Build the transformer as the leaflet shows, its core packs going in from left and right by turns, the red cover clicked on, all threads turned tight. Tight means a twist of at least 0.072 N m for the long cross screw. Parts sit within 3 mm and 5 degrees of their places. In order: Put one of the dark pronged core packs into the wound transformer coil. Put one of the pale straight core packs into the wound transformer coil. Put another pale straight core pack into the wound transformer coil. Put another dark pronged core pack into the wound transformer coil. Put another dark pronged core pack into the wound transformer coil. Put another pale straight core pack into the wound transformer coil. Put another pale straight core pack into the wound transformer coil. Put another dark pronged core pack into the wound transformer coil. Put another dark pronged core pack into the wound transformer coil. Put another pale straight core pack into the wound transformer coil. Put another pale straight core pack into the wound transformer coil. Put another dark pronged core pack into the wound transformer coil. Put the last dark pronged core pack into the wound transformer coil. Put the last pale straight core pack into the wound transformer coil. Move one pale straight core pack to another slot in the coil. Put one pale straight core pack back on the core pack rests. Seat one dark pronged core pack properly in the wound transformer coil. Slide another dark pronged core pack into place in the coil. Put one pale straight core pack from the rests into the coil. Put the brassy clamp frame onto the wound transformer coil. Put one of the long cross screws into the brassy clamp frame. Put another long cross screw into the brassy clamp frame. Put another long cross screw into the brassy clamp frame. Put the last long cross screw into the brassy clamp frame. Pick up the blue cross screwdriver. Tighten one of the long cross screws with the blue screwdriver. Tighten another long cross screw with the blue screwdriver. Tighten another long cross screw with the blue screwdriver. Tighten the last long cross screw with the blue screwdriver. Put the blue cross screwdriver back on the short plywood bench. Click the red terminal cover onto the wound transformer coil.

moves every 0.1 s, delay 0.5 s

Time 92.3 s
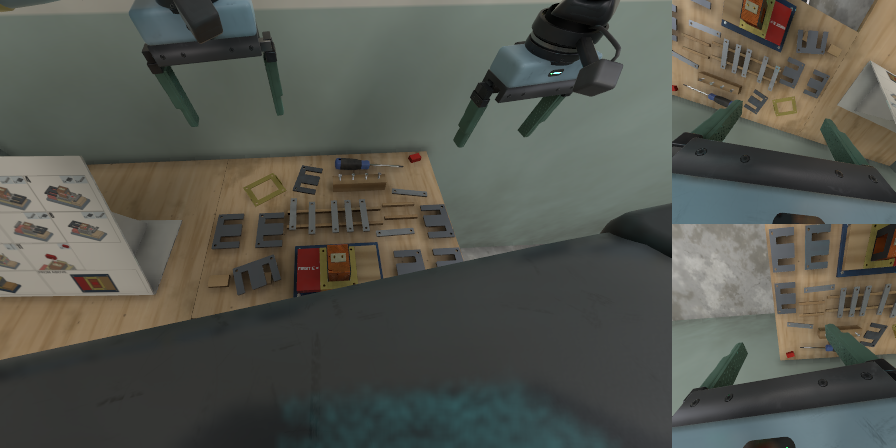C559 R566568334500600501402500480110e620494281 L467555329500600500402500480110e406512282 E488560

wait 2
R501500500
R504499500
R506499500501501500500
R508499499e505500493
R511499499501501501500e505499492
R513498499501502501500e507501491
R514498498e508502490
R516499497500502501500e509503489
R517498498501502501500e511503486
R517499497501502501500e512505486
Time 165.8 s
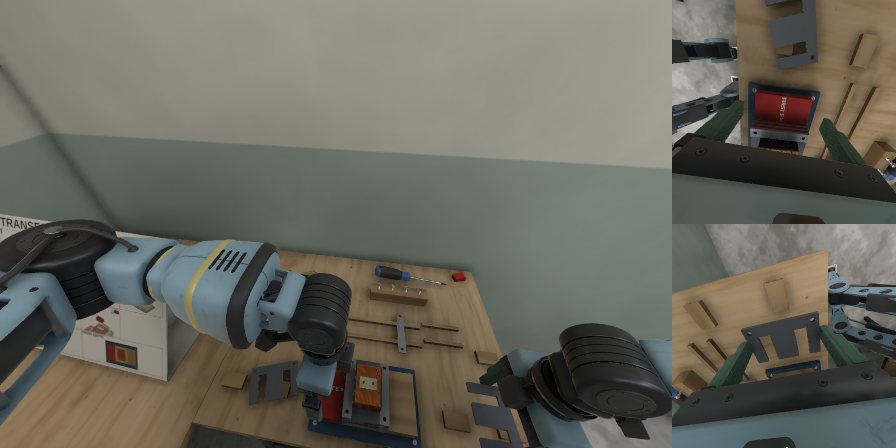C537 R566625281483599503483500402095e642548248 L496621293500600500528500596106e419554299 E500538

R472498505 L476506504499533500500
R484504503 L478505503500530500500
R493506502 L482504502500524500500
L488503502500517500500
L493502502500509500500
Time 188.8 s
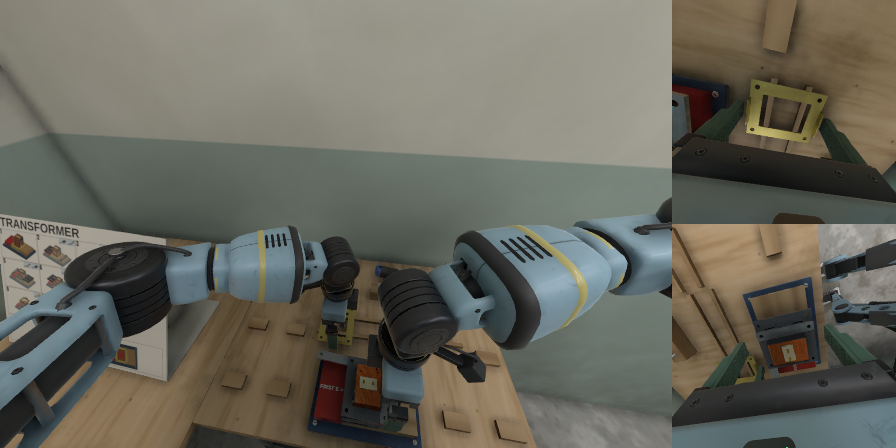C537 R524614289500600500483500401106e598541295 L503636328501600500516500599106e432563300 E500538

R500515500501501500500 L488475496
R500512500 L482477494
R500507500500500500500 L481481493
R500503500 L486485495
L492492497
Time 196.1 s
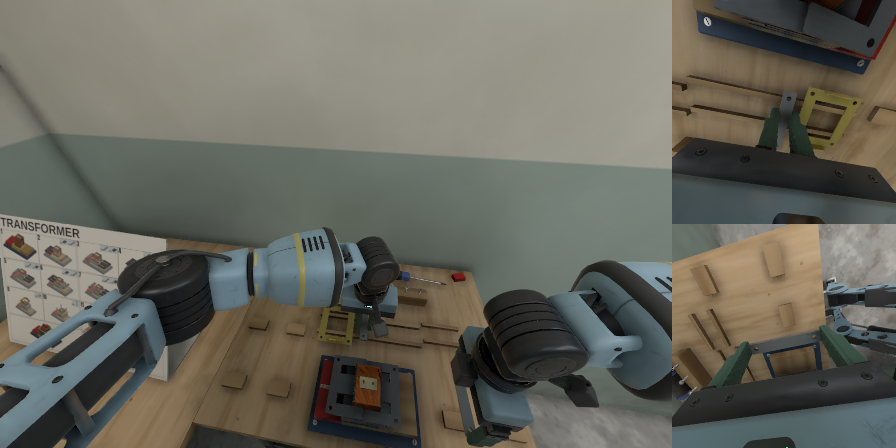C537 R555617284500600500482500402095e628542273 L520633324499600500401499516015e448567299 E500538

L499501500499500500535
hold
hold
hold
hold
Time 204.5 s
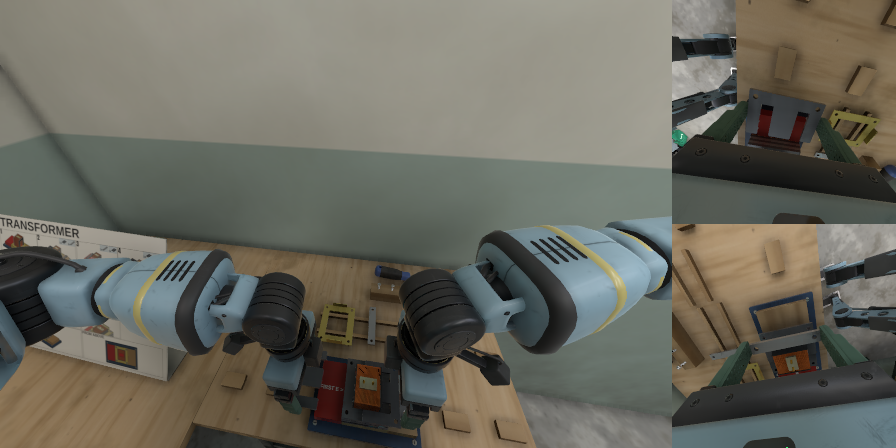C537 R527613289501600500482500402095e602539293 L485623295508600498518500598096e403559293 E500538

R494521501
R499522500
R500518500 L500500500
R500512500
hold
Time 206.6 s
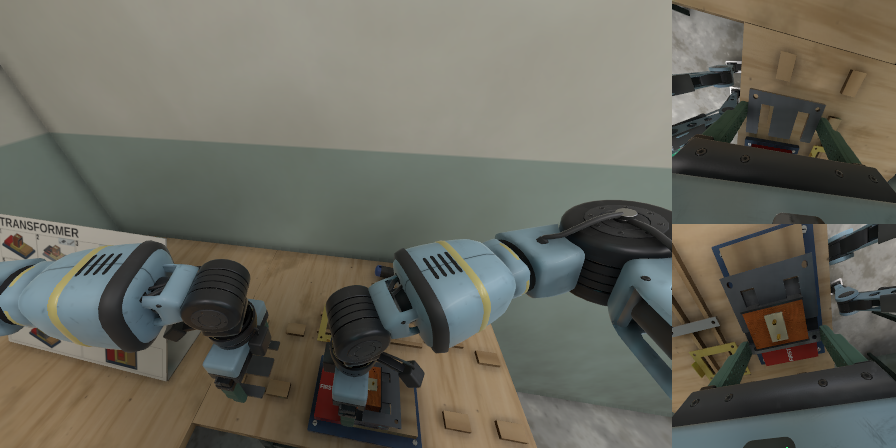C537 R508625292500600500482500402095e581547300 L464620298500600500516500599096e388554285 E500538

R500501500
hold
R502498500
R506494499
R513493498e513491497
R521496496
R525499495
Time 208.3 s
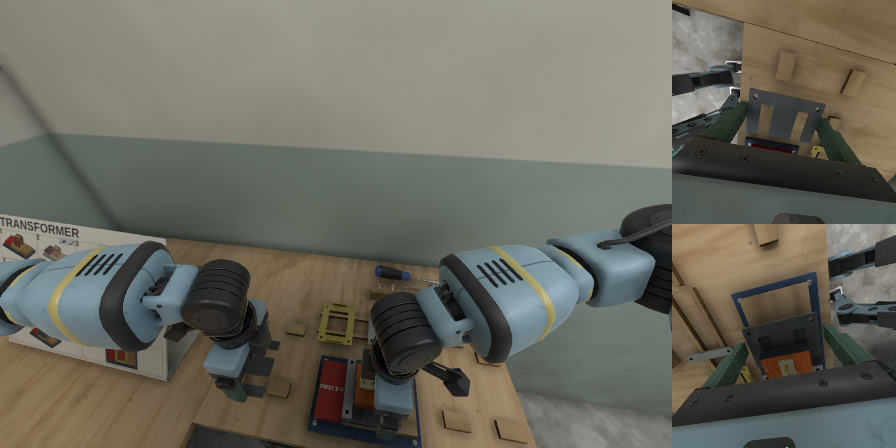C537 R522625289500600500482500402106e595546296 L464620298500600500516500599096e388554285 E500538

hold
R500499501
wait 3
R500500499500500500479
hold
hold
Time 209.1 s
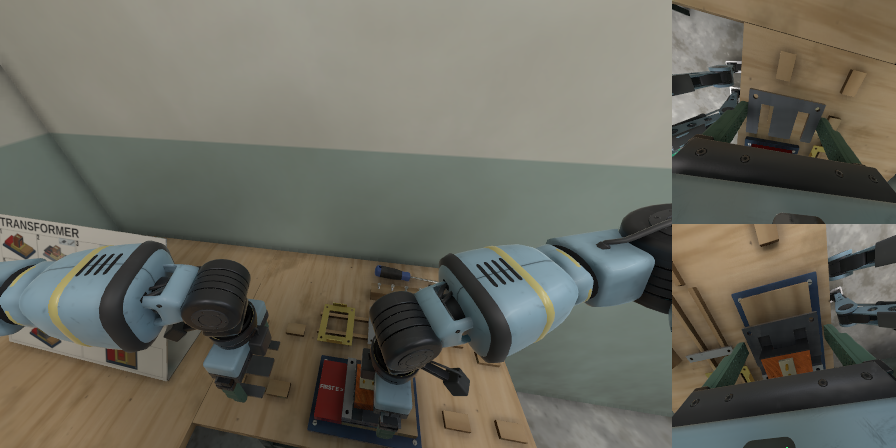C537 R522625289500600500482500402106e595546296 L464620298500600500516500599096e388554285 E500538

R500500500
R499500500
R496499501
R492499501
R491499501
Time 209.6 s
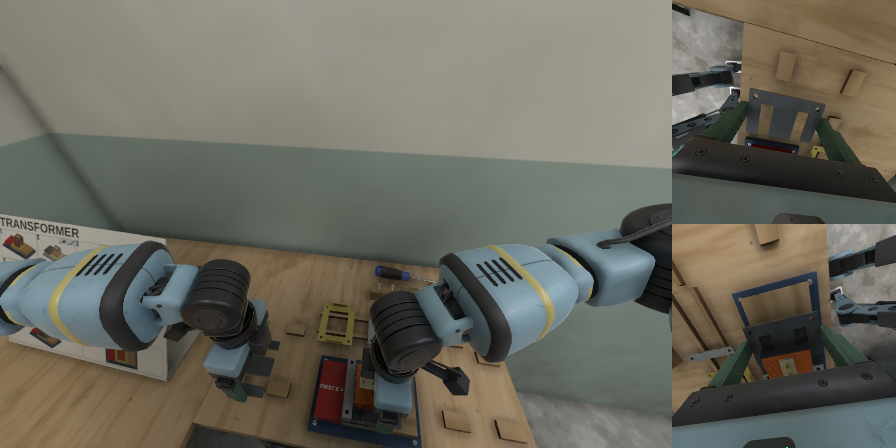C537 R522624289500600500482500402095e595546296 L464620298500600500516500599096e388554285 E500538

R492500501
R494501501
R496501501
hold
hold
hold
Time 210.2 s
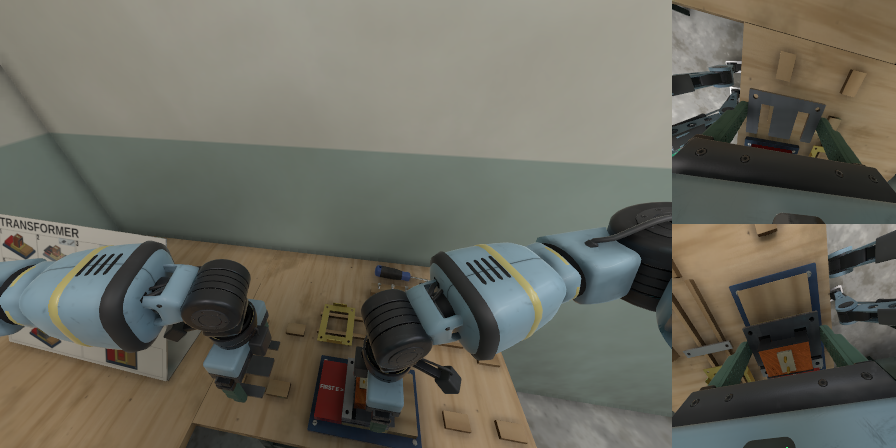C537 R519624290500600500482500402095e592546297 L464620298500600500516500599096e388554285 E500538

hold
hold
R500500500500500500511
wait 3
R501496500 L506499499
R504487499 L516499498
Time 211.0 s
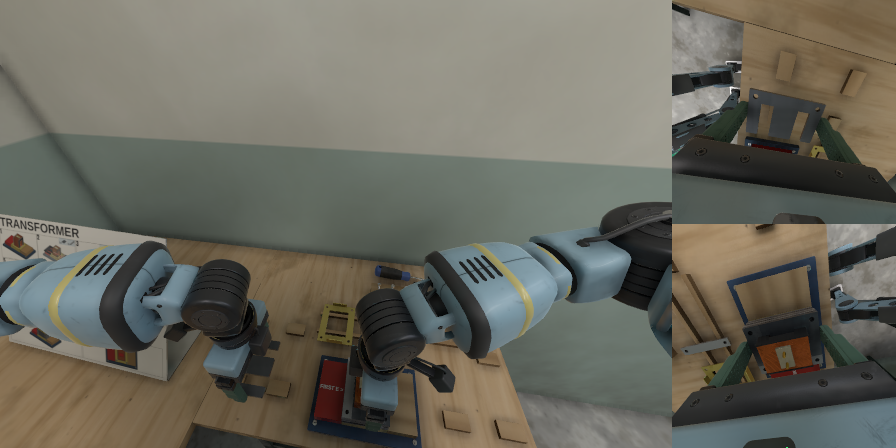C537 R518624290500600500482500402095e591546298 L464620298500600500516500599096e388554285 E500538

R512485499e512487495 L528500496
R522491498e521489491 L538500494
R526497503 L545500493
R525499513 L549500493
R522500525 L546499493
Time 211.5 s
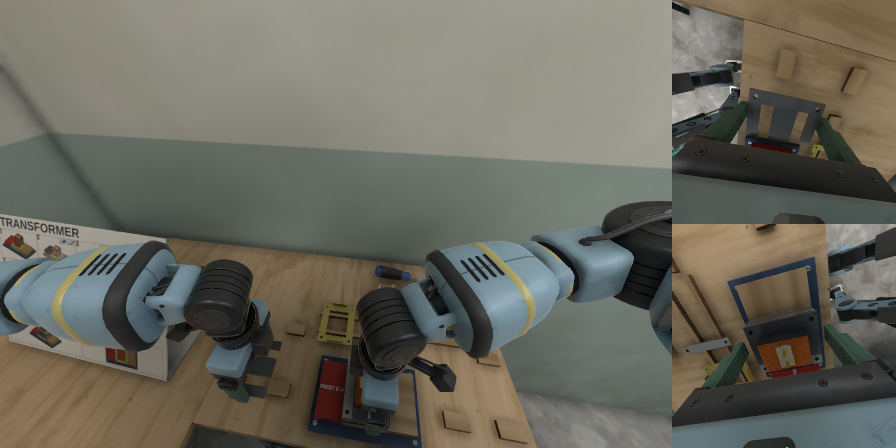C537 R518623290500600500482500402106e591546298 L466620298500600500516500599096e389554285 E500538

R520500535 L539499494
R520500541 L529501495e530501508
R520500543 L518504497
R519500542e507498496 L508504499
R517500538e503498498 L502502500
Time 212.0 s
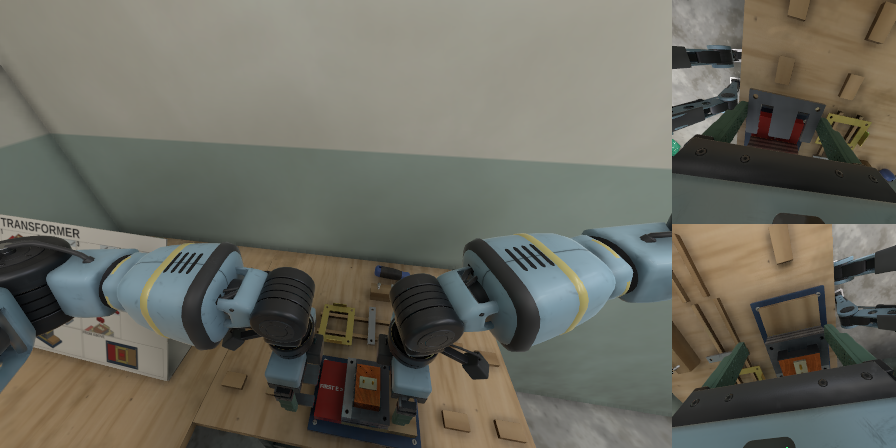C537 R530620294500600500482500402106e602542293 L488620294500600500516500599096e408557296 E500538

R514499531e502499499 L500500500
R510499520
R506500511
R502499505
hold
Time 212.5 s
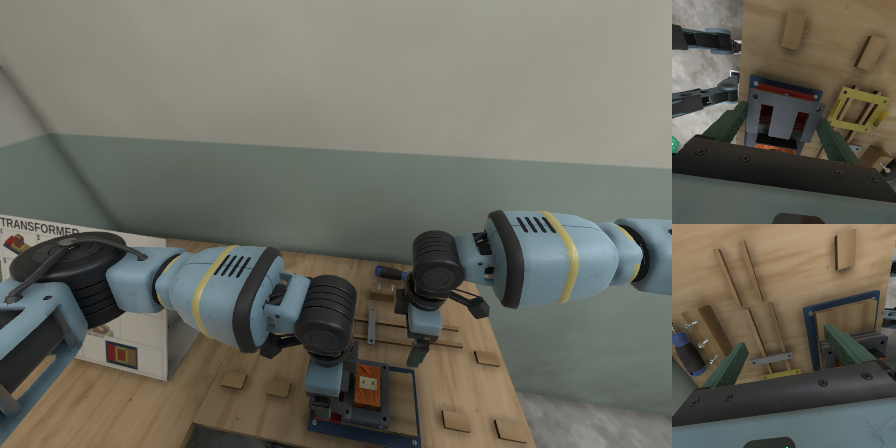C537 R540620316500600500482500402106e608542289 L499622292500600500516500599096e422558299 E500538

hold
hold
L501504500
L501507499500501500500
L503505499
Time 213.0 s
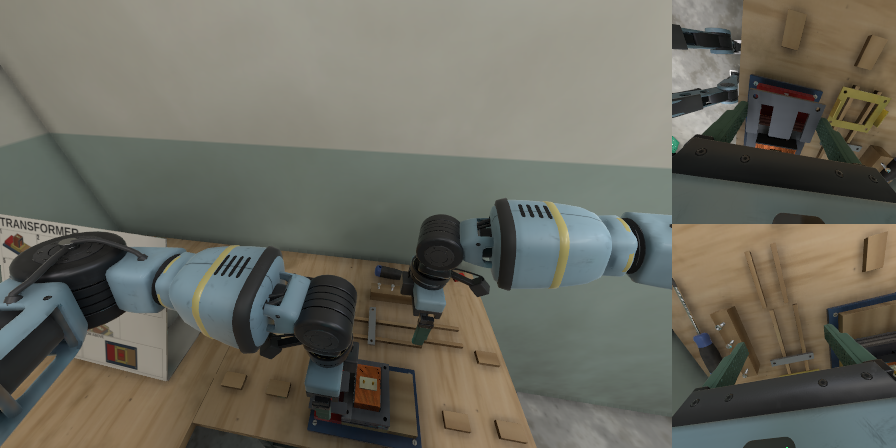C537 R544619324500600500482500402106e609542289 L499621292500600500516500599096e422559299 E500538

L506501499
L508499499
L508499499
L506500499
hold
hold
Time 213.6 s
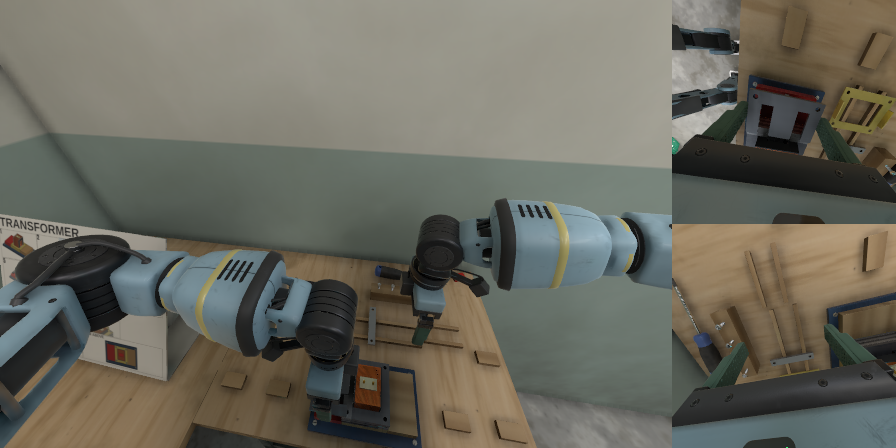C537 R544619323500600500482500402106e609542289 L500623292500600500517500599096e423560299 E500538

L499499500
hold
hold
L506500499
L513500498
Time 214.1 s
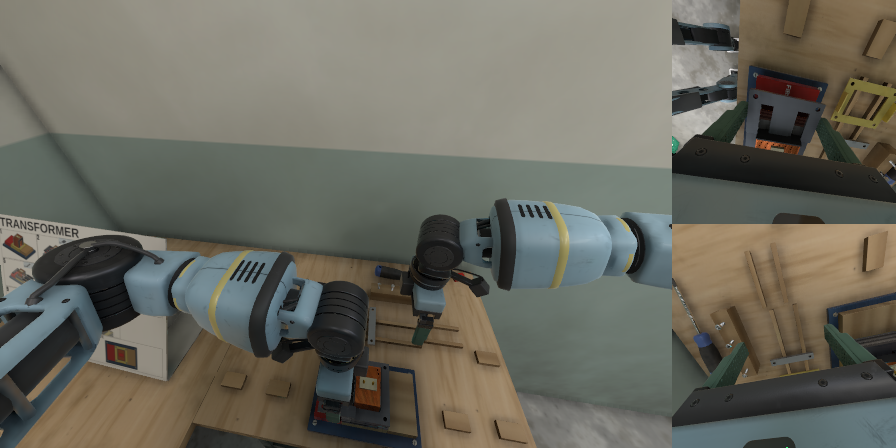C537 R544619323500600500482500402106e609542289 L503624291500600500517500599096e426560300 E500538

L516499497
L515499497
L514500498
L512500498
L509500499
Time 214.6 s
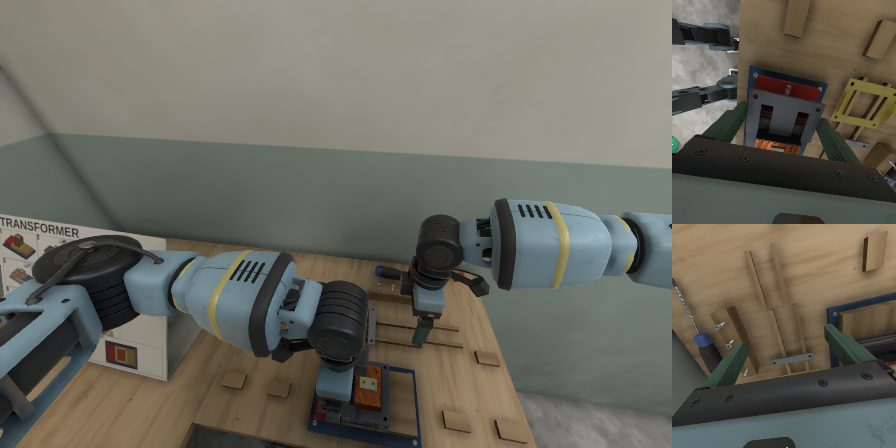C537 R544619323500600500482500402106e609542289 L504624291500600500517500599096e427560300 E500538

L507501499
hold
hold
hold
hold
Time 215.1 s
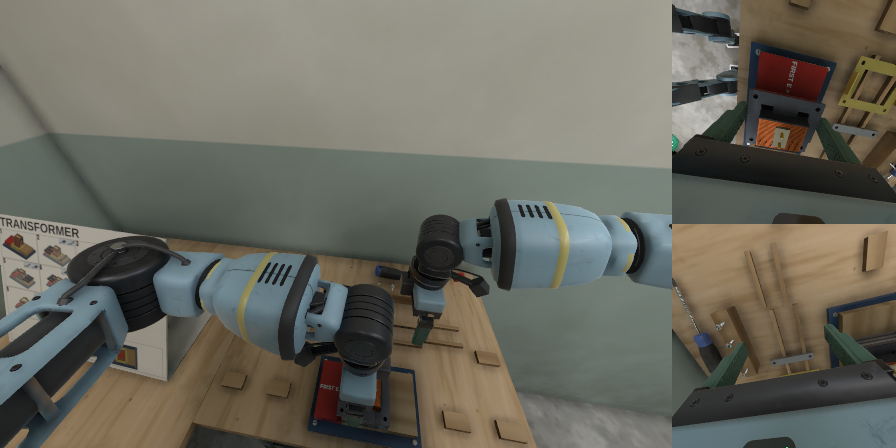C537 R544619323500600500482500402106e609542289 L512624290500600500517500599096e435561300 E500538

hold
L500501500501500500511
hold
L500501500500500500500
hold
L498495501
L495486501
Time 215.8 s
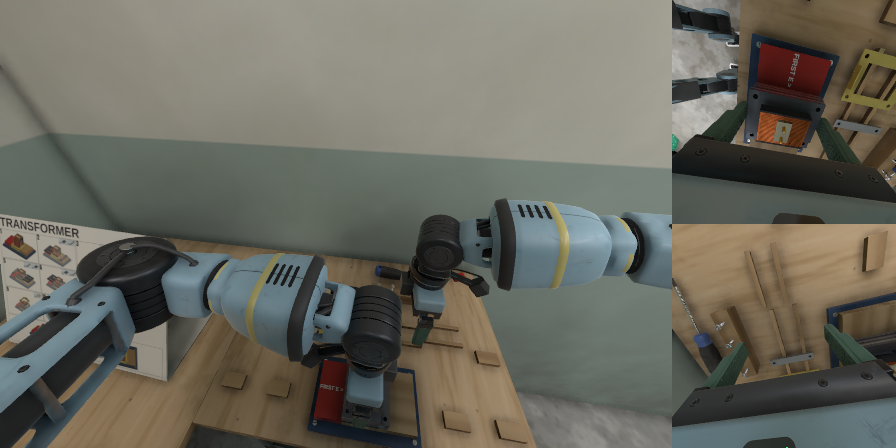C537 R544619323500600500482500402106e609542289 L513624290500600500517500599096e437562301 E500538

L487485503e487487501
L477492506
R495502501 L473497513
R488506502 L474500521
R480508504 L477500532
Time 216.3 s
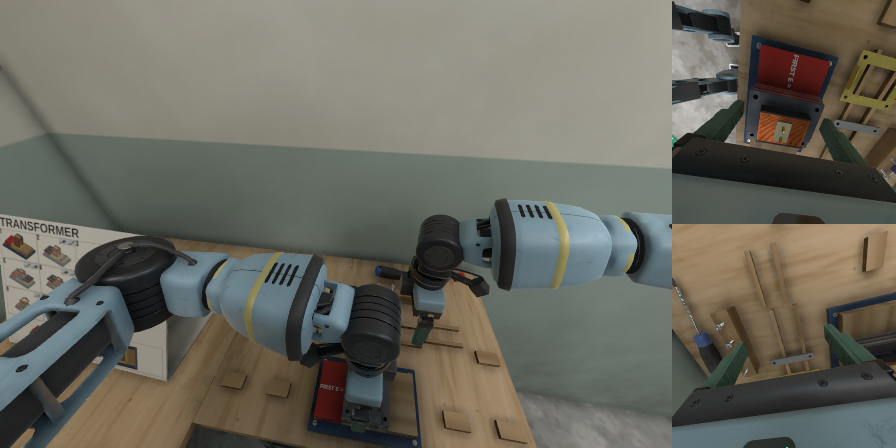C537 R544619323500600500482500402106e609542289 L513622290500600500517500599107e436561301 E500538

R472511505 L477500540
R468512505 L476500545
R469511505 L476500547
R475509504e477504510 L477500546e489495498
R484506503 L479500541e493495499
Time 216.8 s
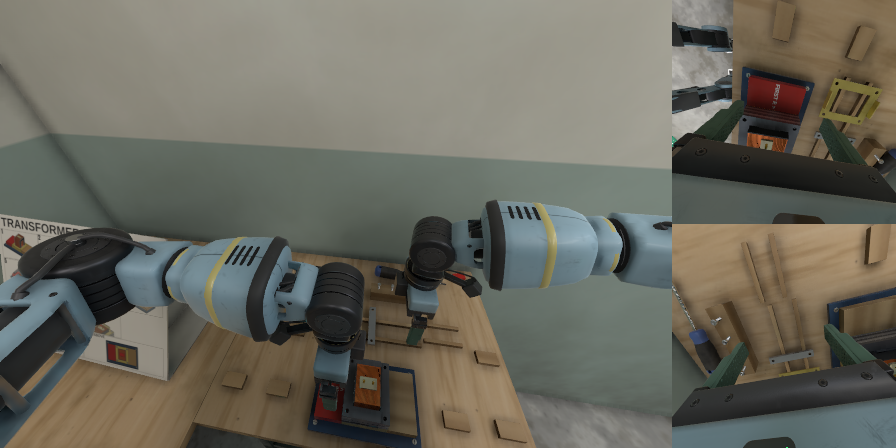C537 R541621324500600500482500402106e607542290 L501619298500600500517500599107e425557300 E500538

R492503501 L482500534e495497499
R497501501 L488500523
L494500513
L498500505
hold
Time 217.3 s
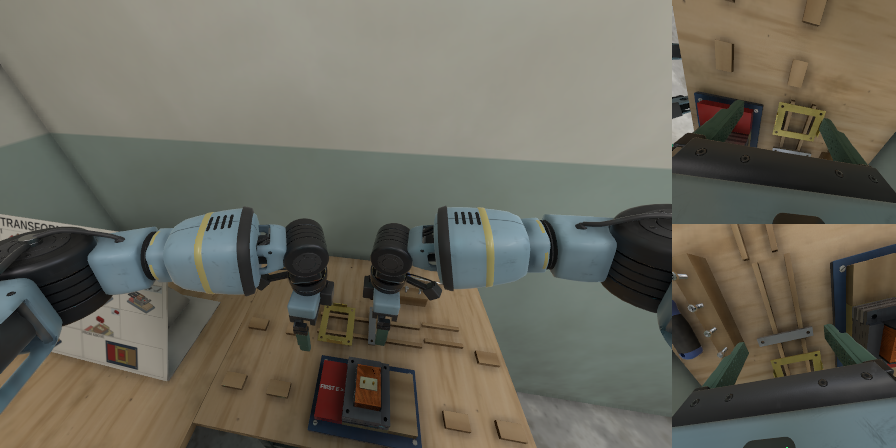C537 R526626327500600500482500402106e593546297 L488619322500600500517500599107e415555298 E500538

hold
R500507500
R499514501500499500500
R498516502
R499515502
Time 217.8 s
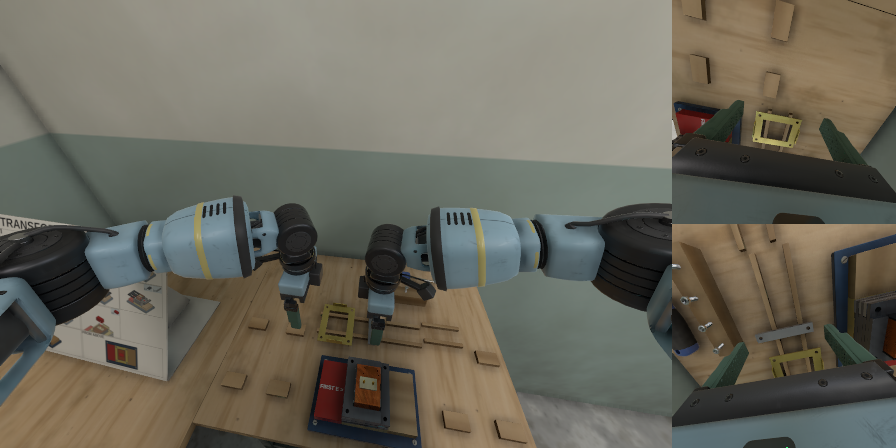C537 R525627327500600500482500402106e591547298 L484619331500600500517500599107e414555298 E500538

R500513500
R500510500
R500506500
R500502500
hold
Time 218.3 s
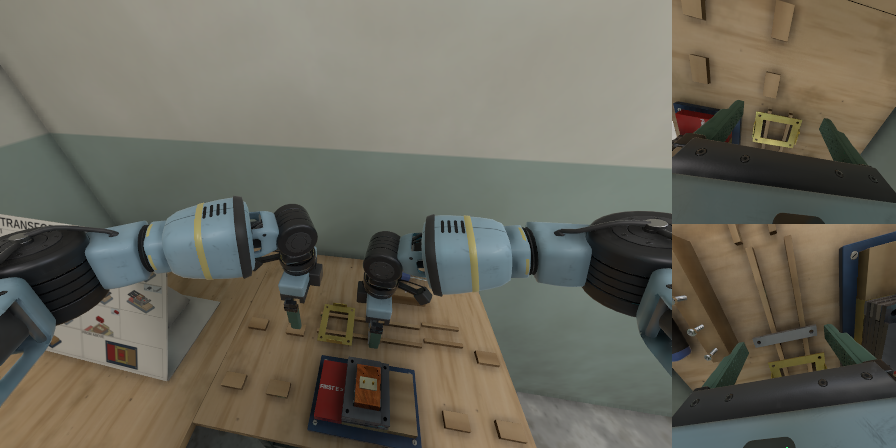C537 R524632328500600500483500401106e589550298 L484619331500600500517500599107e414555298 E500538

hold
R500500500500500500479
hold
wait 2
R500495500
R501485500
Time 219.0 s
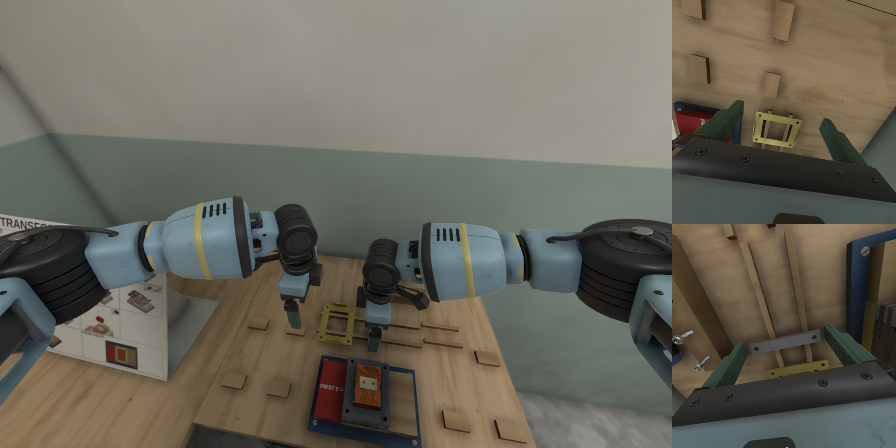C537 R524636328500600500483500401106e589553298 L484619331500600500517500599107e414555298 E500538

R505477499
R510476498e512483497
R514476497
R517477495
R515480487
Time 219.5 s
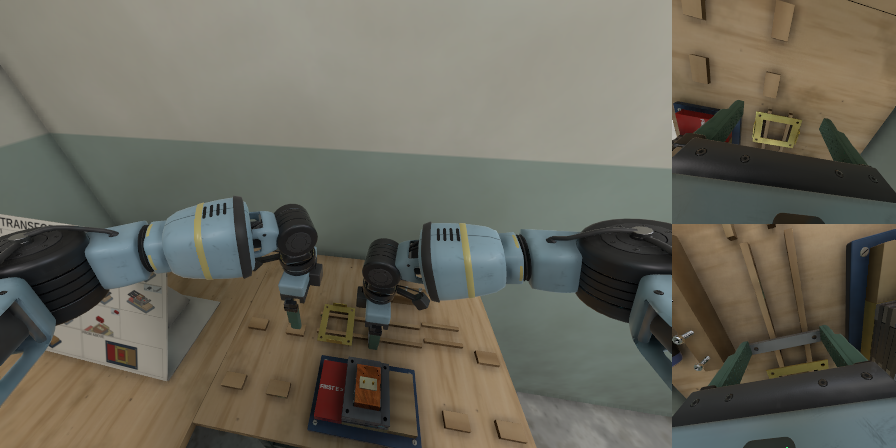C537 R524635328500600500483500401095e589552298 L484619331500600500517500599107e414555298 E500538

R509485476
R502490466
R496496458e507494496
R492500453e501495499
R491501453e497498501
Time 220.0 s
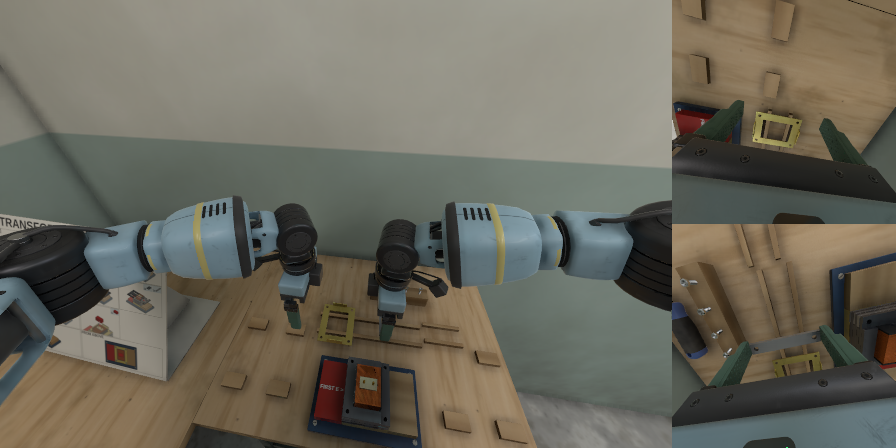C537 R530622326500600501483501401095e596544295 L484619331500600500517500599107e414555298 E500538

R492501456
R493500462
R495504472499501500500
R497508484
R498507494
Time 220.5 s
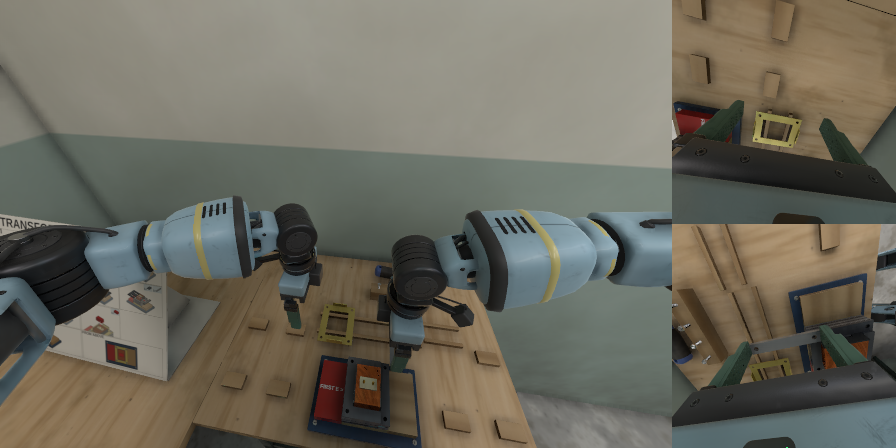C537 R530618307500600501483501401095e602540293 L484619331500600500517500599107e414555298 E500538

R499504498
R500501500
hold
hold
hold
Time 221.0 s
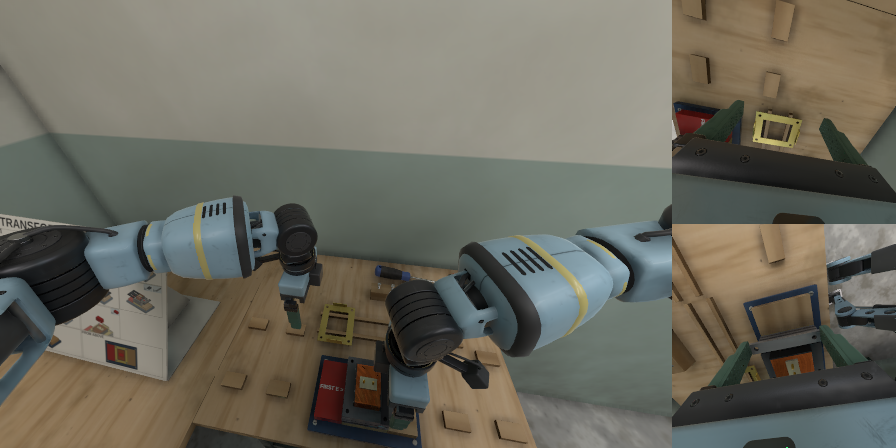C537 R527620289500600500482500402095e600542294 L484619331500600500517500599107e414555298 E500538

R497503501 L508503499
R493507502501499500500 L517506498
R493507502 L525510496
R495504501 L531512495
L531512495
R499501500 L528510496e526504503
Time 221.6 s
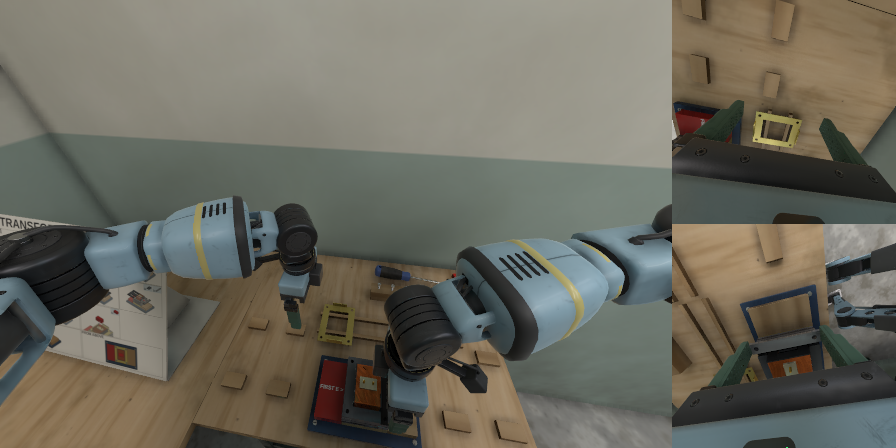C537 R527621289500600500482500402095e600543294 L484619331500600500517500599107e414555298 E500538

L520507497
L512504498
L505503499
L502501500
hold
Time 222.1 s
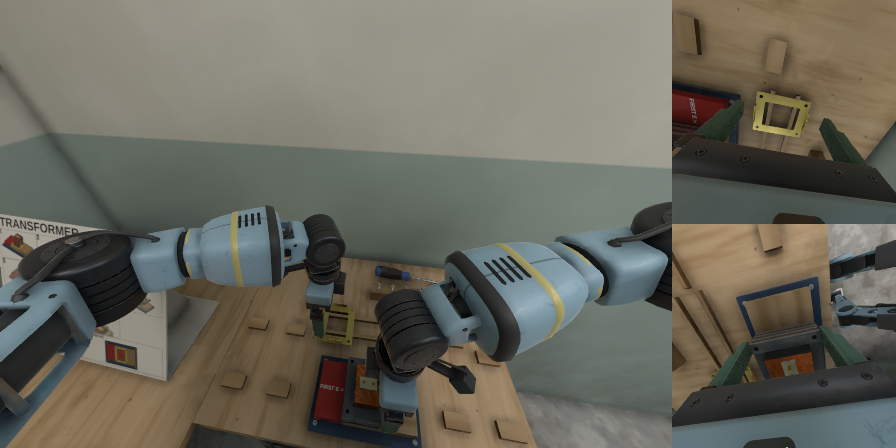C537 R524623289500600500483500401095e596545295 L497624329500600500517500599107e426559300 E500538

hold
hold
R500501500500500500511
hold
hold
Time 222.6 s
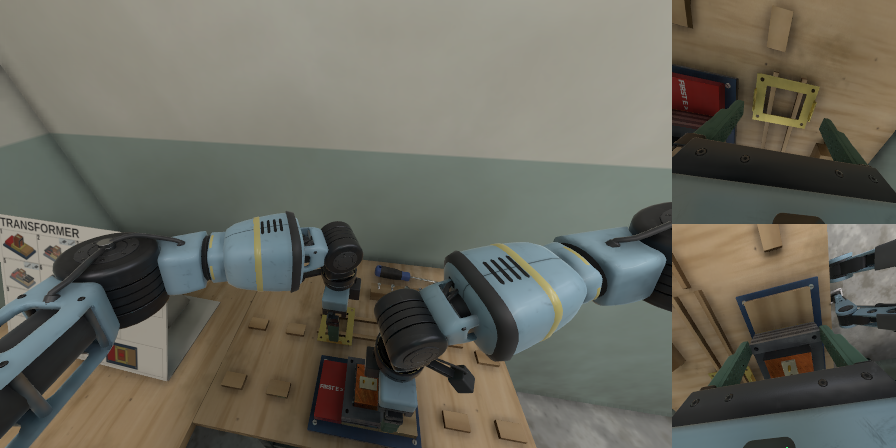C537 R524624290500600500483500401095e596545296 L504627328500600500517500599107e432560301 E500538

hold
R500494501 L500504500
R501484502 L499511500
R506480509 L499516500
R512484520e514486493 L500517500500499500500
R518492531e517491491 L501514500
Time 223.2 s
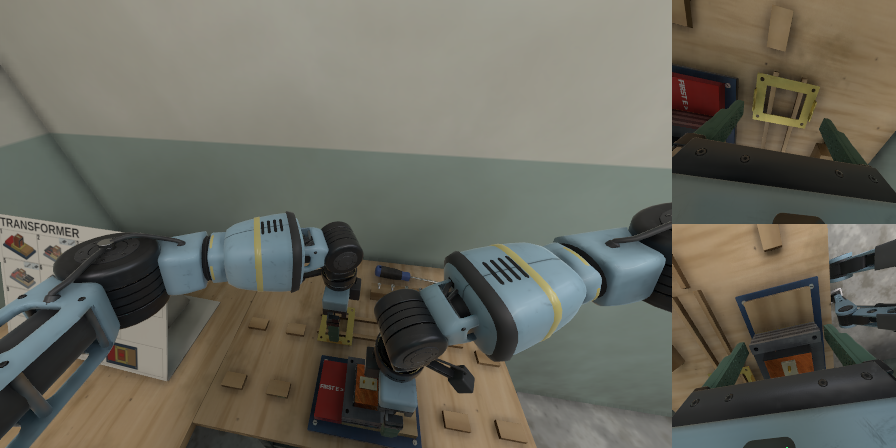C537 R524624290500600500483500401106e596545296 L504627328500600500517500599107e432560301 E500538

R523499539e519497490 L501512500
R525504542500501500500e517502491 L500508500
R526505544e513503493
R526505544e509503495
R526505544500500500500e507504496
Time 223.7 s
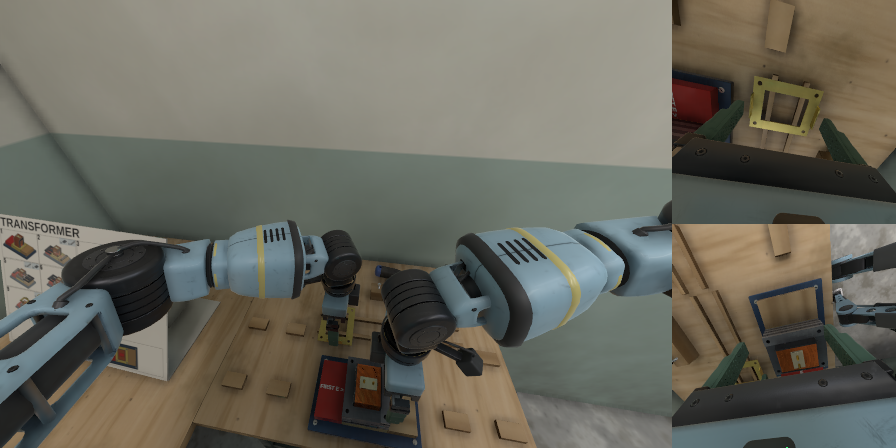C537 R527617294500600500483500401106e600540294 L503633328500600500516500599107e432563300 E500538

R526505544e503505498
R526505544e500505500
R524505542e497506502 L500501500
R523505539e496506503
R518503532e494505504
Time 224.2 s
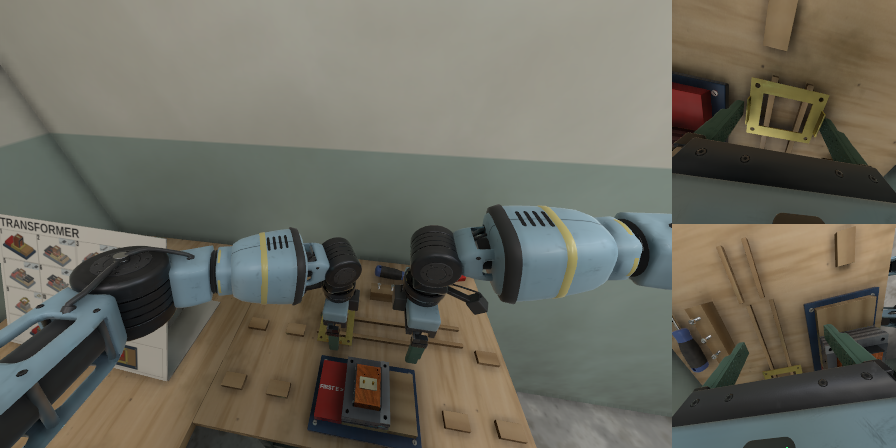C537 R540618317500600500482500402106e608540289 L503636328500600500516500599107e433565300 E500538

R512502522e495503503
R506500512
R503501504
hold
hold
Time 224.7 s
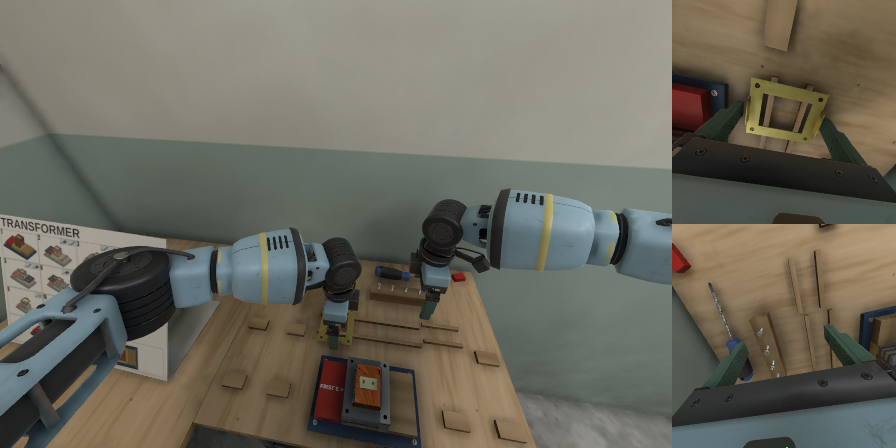C537 R554621340500600500482500402106e608544290 L503636328500600500516500599107e433565300 E500538

hold
hold
R500500500500500500460 L500500500500500500479
R500500500500500500460
R500500500500500500460
R500500500500500500460
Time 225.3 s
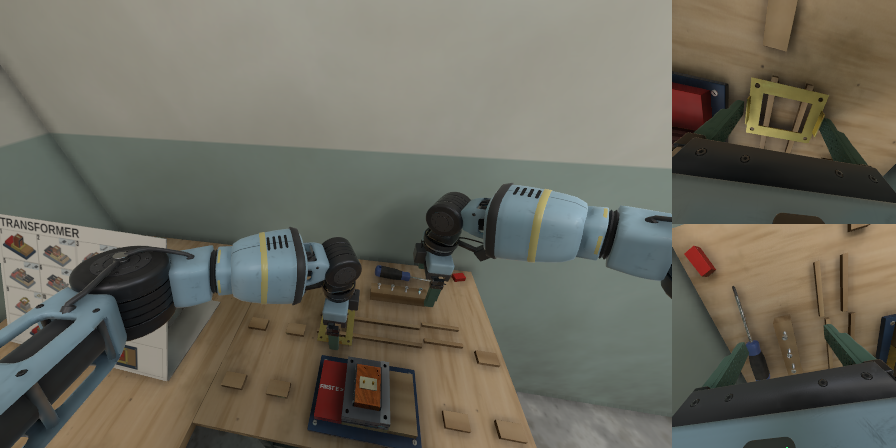C537 R558621346500600500482500402106e606545291 L503636328500600500516500599107e433565300 E500538

R500500500500500500460
R500500500500500500471
hold
hold
R500504500 L500495500
R499509500 L500485499
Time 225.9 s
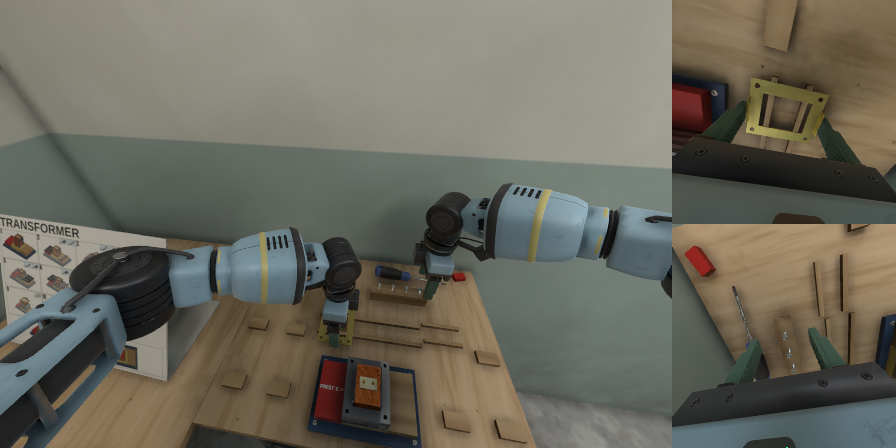C537 R558621346500600500482500402059e606544291 L503636328500600500516500599095e433565300 E500538

R499512500 L500477496
R499512500 L499474490
R500509500 L498474485e491484502
L497474483
R500500500 L497475482
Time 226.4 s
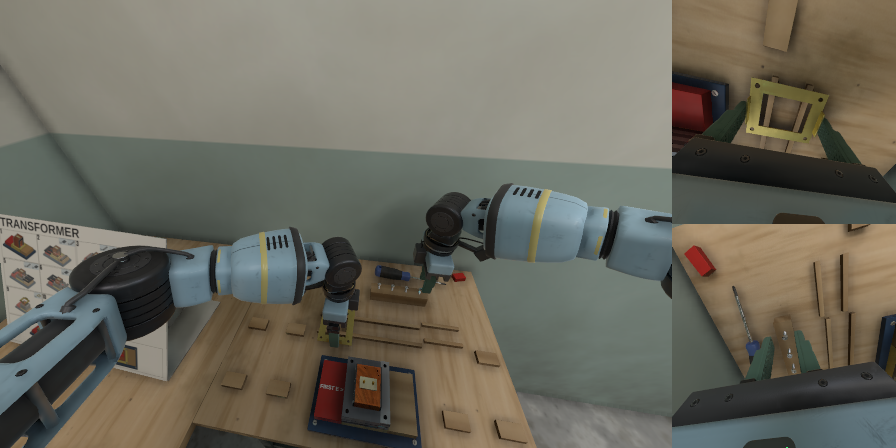C537 R558622346500600500482500402030e606545291 L503636328500600500516500599095e433565300 E500538

L497476482
L498476481
L499477480
L504482477
L511490472
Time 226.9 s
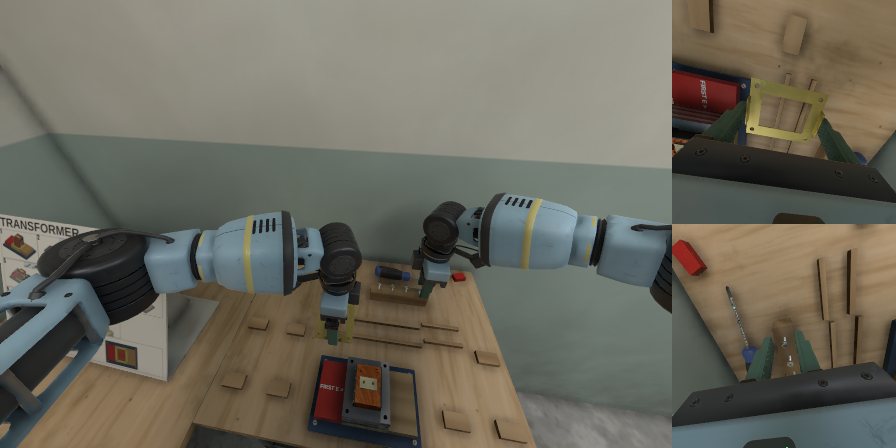C537 R557627346500600500482500402030e605548291 L503622322500600500516500599095e428557301 E500538

L519499467e516498502
L524507464
L526511465
L523512470
L516510479
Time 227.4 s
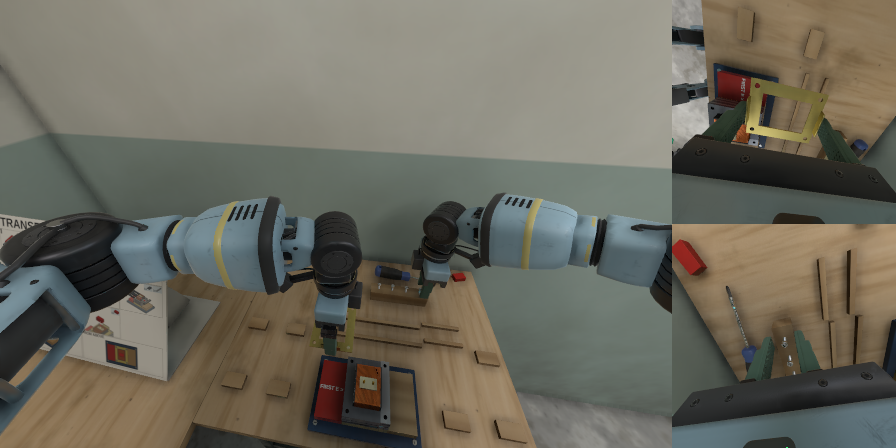C537 R557627346500600500482500402030e605548291 L502610311500600500516500599095e425552301 E500538

L509511488
L504510495
hold
L500500500
hold
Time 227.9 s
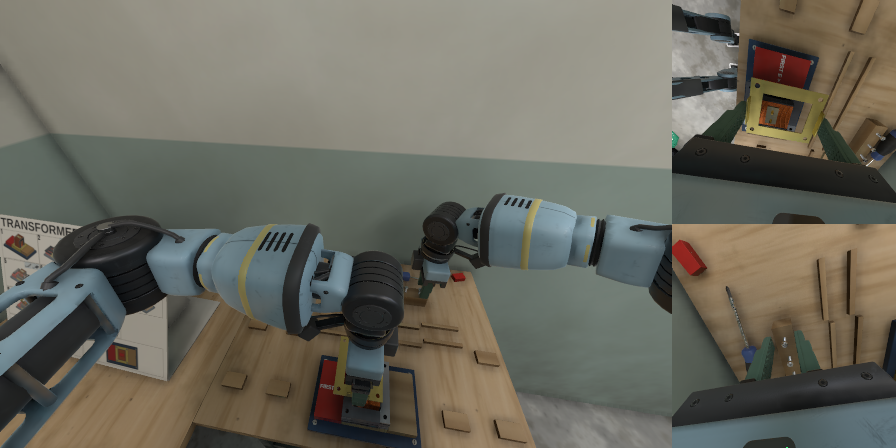C537 R557627346500600500482500402030e605548291 L514613293500600500516500599095e437554302 E500538

hold
hold
L500503500
L500507500
L500507500
L500506500
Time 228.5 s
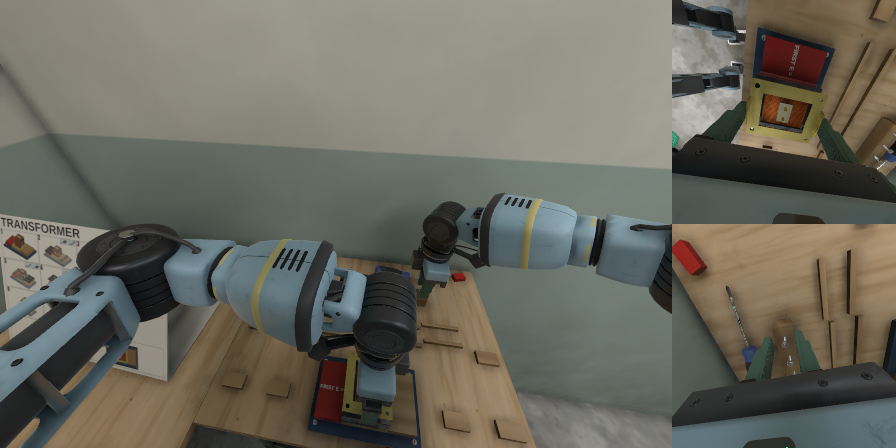C537 R557627346500600500482500402030e605548291 L516617290500600500516500599095e440557301 E500538

hold
hold
hold
L500503500
L500506500
L500507500
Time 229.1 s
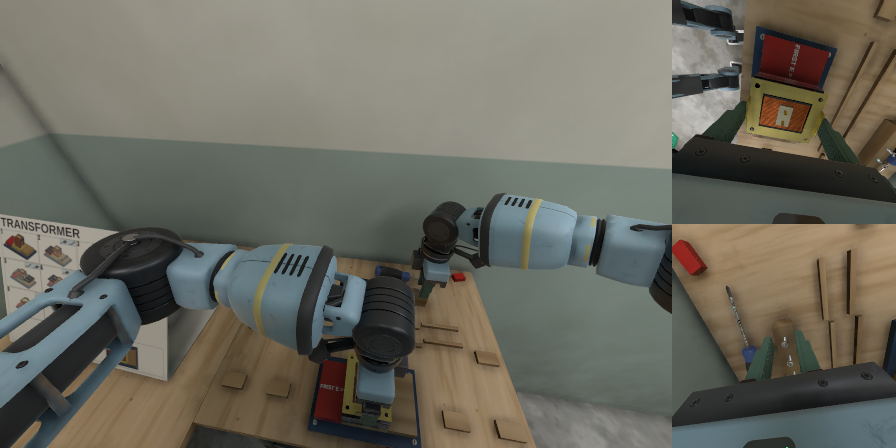C537 R557627346500600500482500402030e605548291 L516620290500600500516500599095e440558301 E500538

L500506500
hold
hold
hold
L500501500
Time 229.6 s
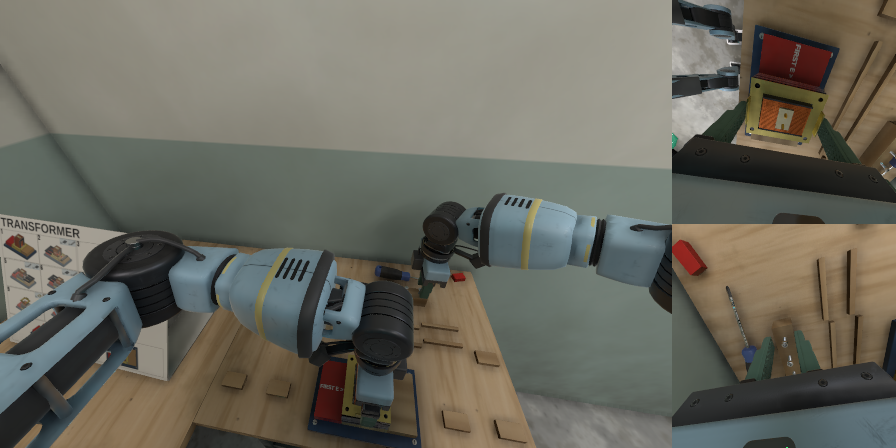C537 R557627346500600500482500402030e605548291 L516622290500600500516500599095e440559301 E500538

L500502500
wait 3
R500500500500500500478 L500503500500500500511
hold
hold
L500500500
R500495500 L498494500
R500486500 L495485502
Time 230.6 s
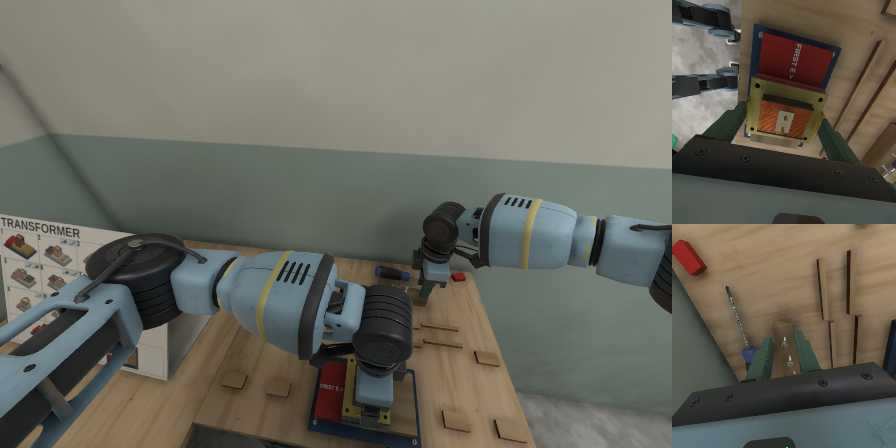C537 R557627346500600500482500402030e605548291 L516623290500600500516500599095e440560301 E500538

R500478500 L488481506e487486503
R500476500 L478484511e476486502
R499474498 L468487516e466489499
R497472496 L461487520
R493478487 L459487521
